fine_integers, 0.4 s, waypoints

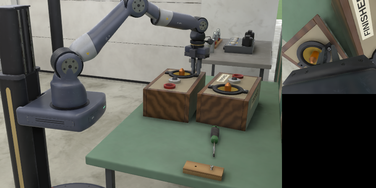R 540 390 155, 0 0 -100, 91 -42 0, 18. Base. Camera 673 -1136 575, -24 91 -33, 97 26 0
53977,39040,15507,26469,16891,36,1761,0,0,0

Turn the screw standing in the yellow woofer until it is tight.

53971,39103,15511,16566,26671,3,2474,3,10,-1
